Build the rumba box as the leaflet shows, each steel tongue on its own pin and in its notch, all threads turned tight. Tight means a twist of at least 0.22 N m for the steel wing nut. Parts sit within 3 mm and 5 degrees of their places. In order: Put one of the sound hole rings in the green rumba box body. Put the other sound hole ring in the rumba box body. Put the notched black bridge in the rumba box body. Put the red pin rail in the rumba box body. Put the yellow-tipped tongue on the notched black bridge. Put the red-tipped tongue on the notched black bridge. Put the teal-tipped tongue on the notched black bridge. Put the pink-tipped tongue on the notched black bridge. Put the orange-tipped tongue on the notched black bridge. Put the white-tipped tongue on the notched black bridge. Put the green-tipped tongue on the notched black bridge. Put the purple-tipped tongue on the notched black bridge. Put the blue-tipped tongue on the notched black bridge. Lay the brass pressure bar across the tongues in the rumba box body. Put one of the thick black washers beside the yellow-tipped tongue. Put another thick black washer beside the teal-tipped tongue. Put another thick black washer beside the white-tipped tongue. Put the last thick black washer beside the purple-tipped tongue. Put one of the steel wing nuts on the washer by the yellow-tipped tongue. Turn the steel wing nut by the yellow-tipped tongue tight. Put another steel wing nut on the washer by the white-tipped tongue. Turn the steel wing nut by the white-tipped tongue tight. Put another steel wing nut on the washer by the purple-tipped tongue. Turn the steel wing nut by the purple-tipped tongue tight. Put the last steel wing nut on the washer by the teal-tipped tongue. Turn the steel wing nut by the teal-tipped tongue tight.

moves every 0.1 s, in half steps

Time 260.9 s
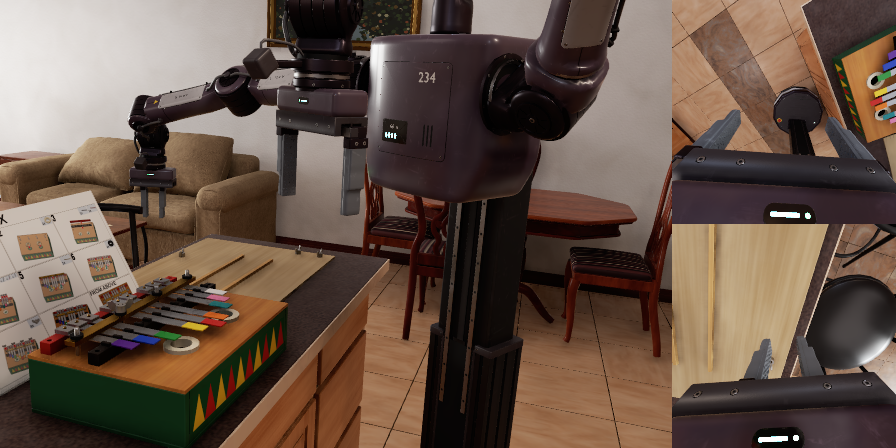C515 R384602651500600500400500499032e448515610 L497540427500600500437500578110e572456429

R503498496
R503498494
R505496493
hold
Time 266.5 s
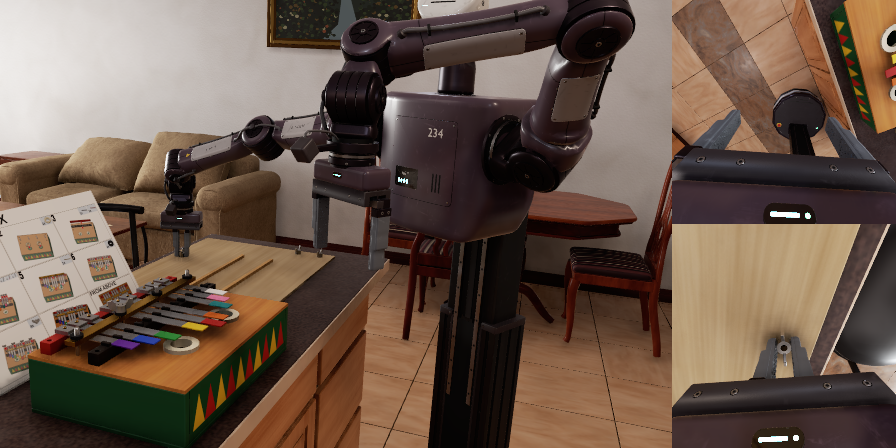C515 R395637681500600500400500501017e459544641 L507565457500600500437500578110e583481460

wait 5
R506496501
R508496503
hold
hold
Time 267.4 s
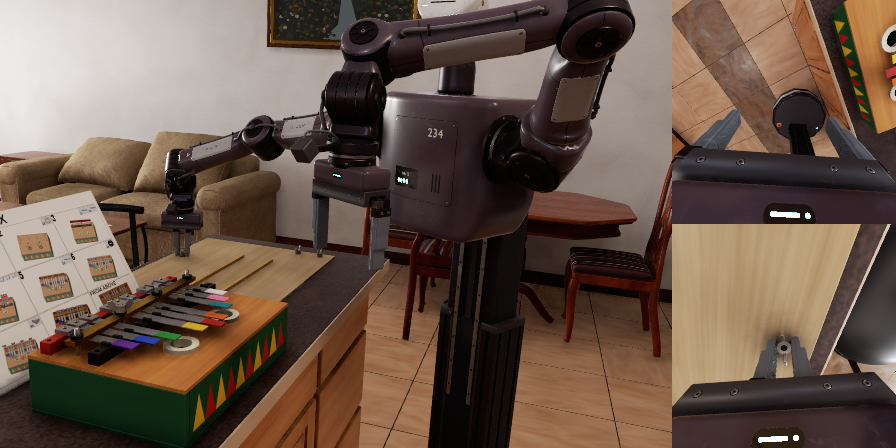C515 R396637682500600500400500501017e459544641 L507565457500600500437500578110e583481460

hold
R504492499 L502494500
R504480499e497488493 L502482500e492484501
R504466499e497472493 L504468501e494466501
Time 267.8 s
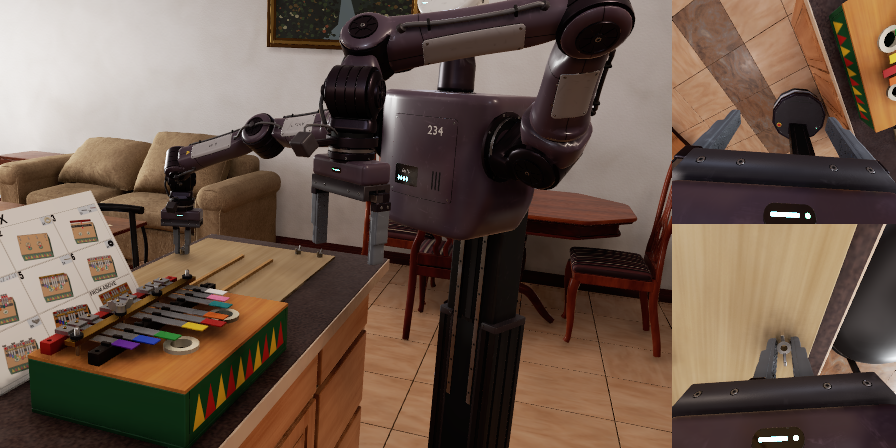C515 R395634682500600500400500501017e459543641 L507562457500600500437500578110e583480460

R506452499e497460495 L506456499e494458501
R506442499e496454497 L506446499e493456503
R506444499e497456495 L504448501e493456505
R507456497e497462493 L502458500e491458503
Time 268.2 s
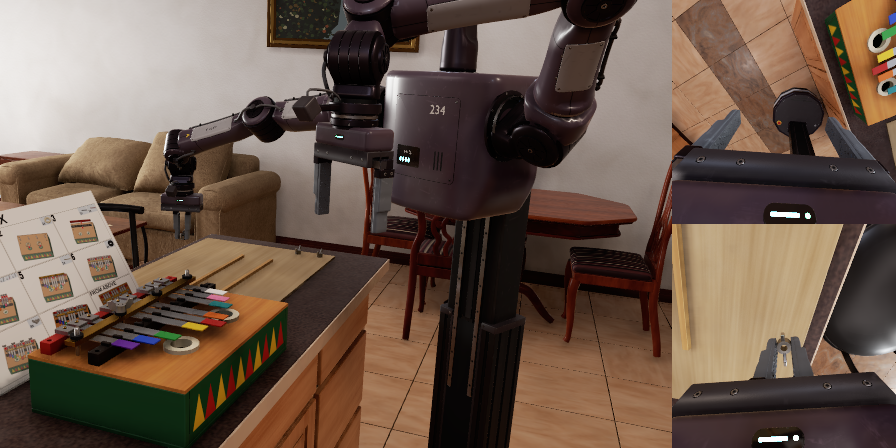C515 R396624682500600500400500501017e459533641 L507552457500600500437500578110e583470460

R505458497e497462493 L502460500e492458501
R504454499e497460495 L502456500e492458501
R504454499e497460495 L504458501e494460501
R506460499e497464495 L506464499e494462501
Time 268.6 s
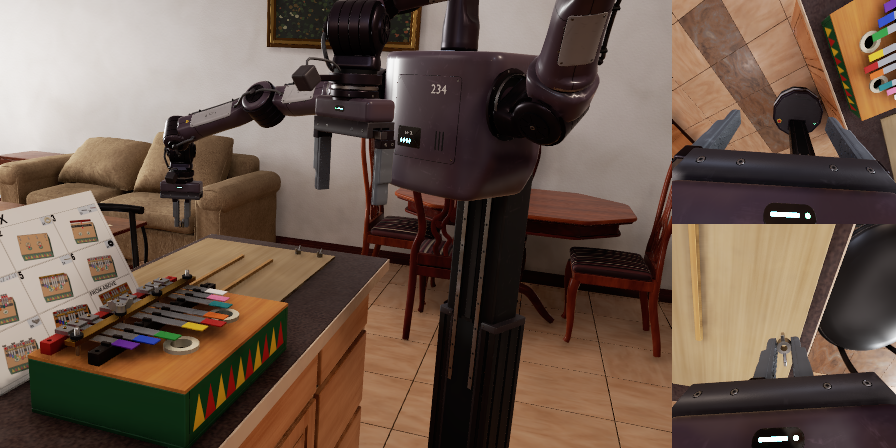C515 R395614682500600500400500501017e459523641 L507542457500600500437500578110e583460460

R507472497e497472493 L506474499e492466497
Re497488493
hold
R504498499
